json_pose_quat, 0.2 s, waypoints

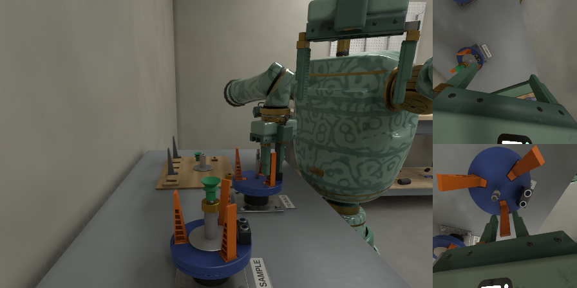R 452 117 117, 0 0 -100, -100 -9 0, 32. L 525 354 313, 0 0 -100, -48 88 0, 110. Base. Camera 854 599 330, -44 -86 -24, -89 46 0
{"right": {"position": [0.452, 0.117, 0.117], "rotation": [0.000, -0.739, 0.674, 0.001], "gripper": 0.032}, "left": {"position": [0.525, 0.354, 0.313], "rotation": [0.000, 0.247, -0.969, -0.002], "gripper": 0.110}, "base": [0.000, 0.000, 0.000]}

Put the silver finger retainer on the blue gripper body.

{"right": {"position": [0.452, 0.116, 0.149], "rotation": [0.000, -0.750, 0.661, 0.001]}}
